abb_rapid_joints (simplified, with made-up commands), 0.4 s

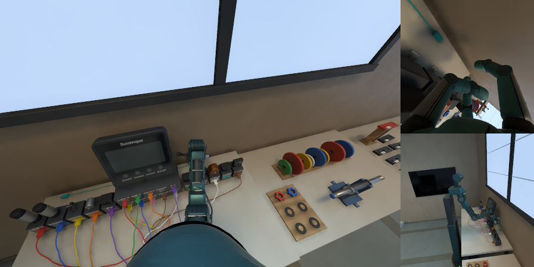R joints 7 22 102 10 -112 43, 587 -84 143, 61 -35 -71, 40 -63 66, 37, tips 0 30 106, 22 13 153, -22 13 153. Torso joints 785. Base. Head -8 45. Camera 111 -12 802, 70 -10 -71, -14 -99 0
MoveAbsJ [7.0,21.8,102.2,10.2,-112.2,42.9], v10, fine, tool0;
g_MoveTo 37.1;
Set_thumb [0.0,29.7,106.4];
Set_index [21.7,12.5,152.8];
Set_middle [-22.4,12.9,152.7];
Set_torso [785.1];
Set_base [0.0,0.0,0.0];
Set_head [-8.3,45.2];

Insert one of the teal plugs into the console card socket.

MoveAbsJ [6.7,25.4,92.0,10.7,-112.8,42.8], v150, fine, tool0;
g_MoveTo 37.3;
Set_thumb [0.0,29.4,106.0];
Set_index [22.4,12.4,152.9];
Set_middle [-22.8,13.1,152.7];
